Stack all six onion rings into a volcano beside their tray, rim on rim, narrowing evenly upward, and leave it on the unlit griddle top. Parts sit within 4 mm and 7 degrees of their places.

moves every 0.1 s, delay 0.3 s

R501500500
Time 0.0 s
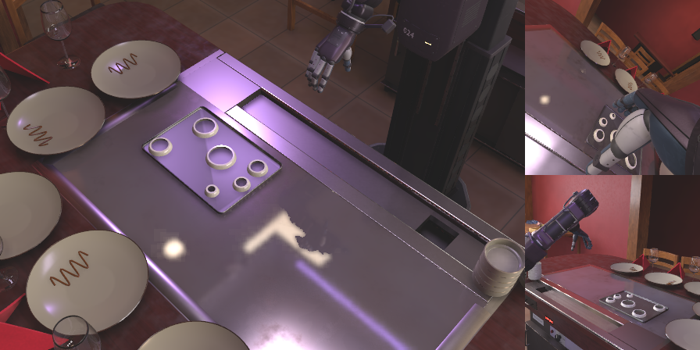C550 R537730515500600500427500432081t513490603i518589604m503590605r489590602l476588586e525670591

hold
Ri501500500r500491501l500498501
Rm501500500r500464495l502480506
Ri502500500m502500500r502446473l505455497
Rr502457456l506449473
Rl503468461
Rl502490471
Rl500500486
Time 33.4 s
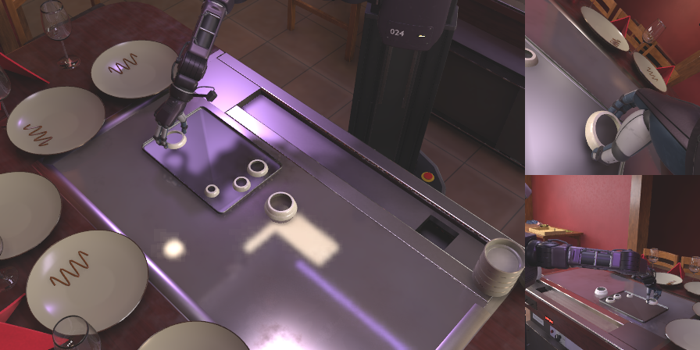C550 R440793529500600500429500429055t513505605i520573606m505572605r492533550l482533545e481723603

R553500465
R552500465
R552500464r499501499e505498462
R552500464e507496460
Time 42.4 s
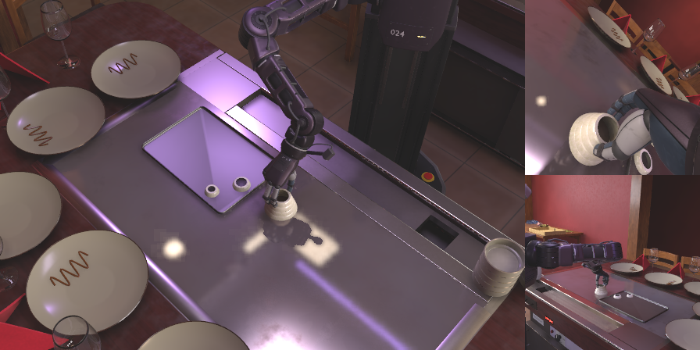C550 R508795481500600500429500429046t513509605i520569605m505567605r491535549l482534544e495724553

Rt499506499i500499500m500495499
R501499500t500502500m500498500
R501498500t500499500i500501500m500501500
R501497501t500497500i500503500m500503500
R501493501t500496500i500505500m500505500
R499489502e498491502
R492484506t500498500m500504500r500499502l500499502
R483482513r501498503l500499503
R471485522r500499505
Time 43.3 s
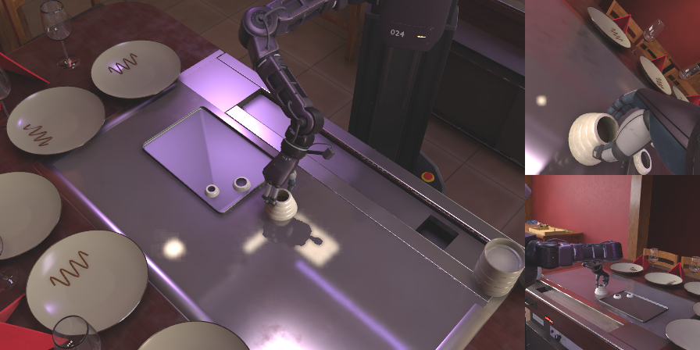C550 R508794481500600500429500429052t513506605i520571605m505570605r491535549l482534544e495724553

R462492528l500500503
R457499531r500501503
R457506531r500500502
R465515526l501500501e489505528
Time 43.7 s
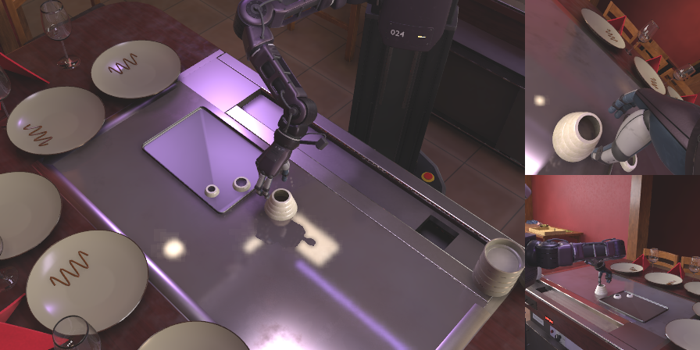C550 R502788485500600500429500429057t513505605i520574605m505574605r492534552l482533547e491720559

R475522519e494506517
R487523511
R494519506
R498511502l500499501
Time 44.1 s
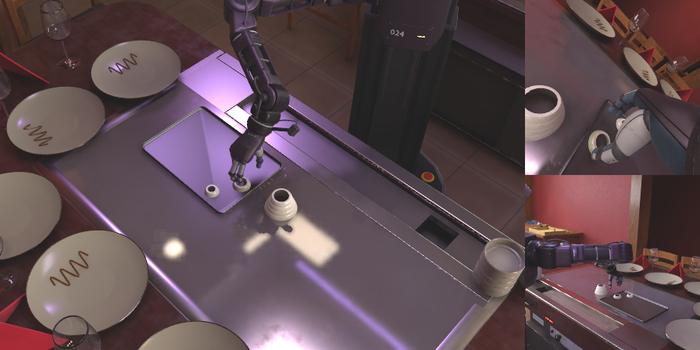C550 R486790496500600500429500429057t513504605i520574605m505574605r492534555l482533549e485721573

hold
hold
hold
R502505499
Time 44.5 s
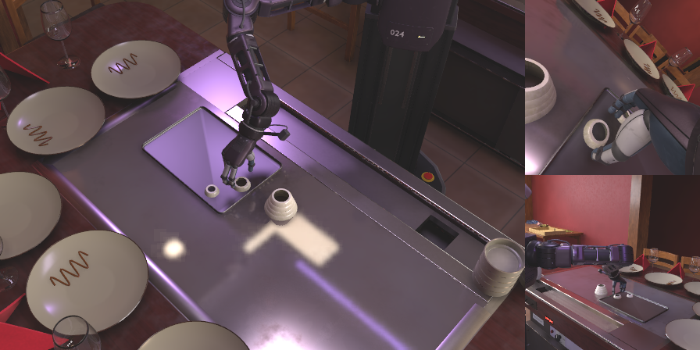C550 R483797499500600500429500429057t513504605i520574605m505574605r492534555l482533549e484723575

R503510498
R503513498
R502510499
R501506500
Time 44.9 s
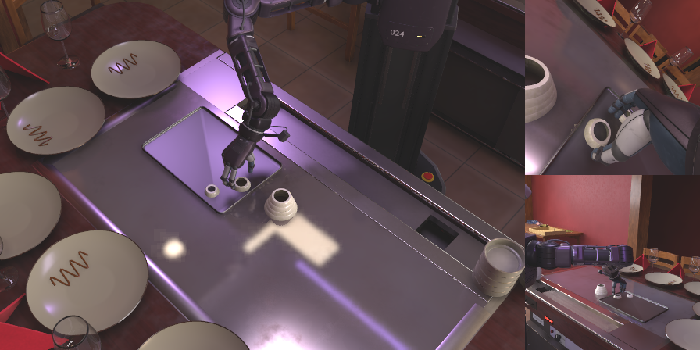C550 R483799499500600500429500429057t513504605i520574605m505574605r492534555l482532550e484724575

hold
hold
hold
Rt500511500i500488500m500488500
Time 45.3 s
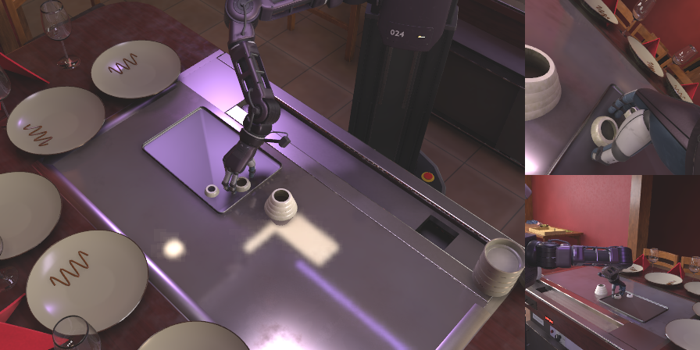C550 R483802498500600500429500429057t513504605i520574605m505574605r492534555l482532550e485726573

hold
Rt500510500i500489500m500488500
Rt500508500i500494500
Rt500502499i499498499m500499499
Rt500507499i499497499m500498499r500500498l500501498
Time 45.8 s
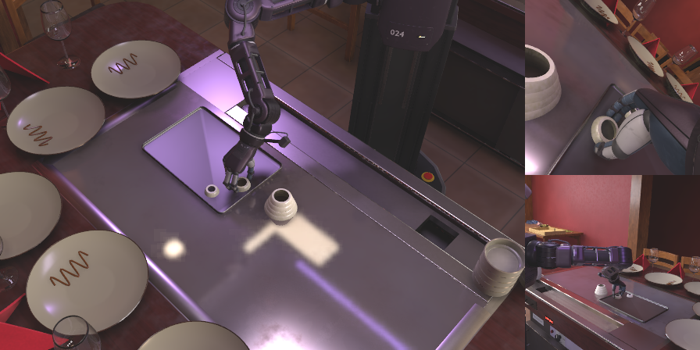C550 R483802498500600500429500429039t513512605i520564606m505564606r492534555l482532550e485726573

R501497501l501500498
R501491501t500508499i499495500m500496499r500500497l501500498
R503482499t501508499m500495499l501500498
R505473497r500500498
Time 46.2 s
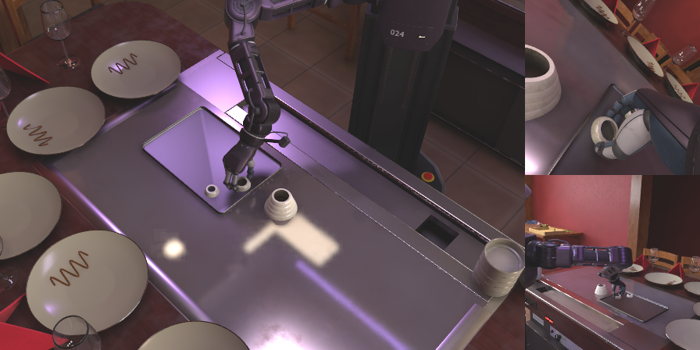C550 R483802498500600500429500429038t513513605i520563605m505563605r492534554l482533549e485726573

R513467492i500495499r500500498l500500498
R523465485e503484488
R535471477r500500498l500500498e510486474
R543482470e515492464
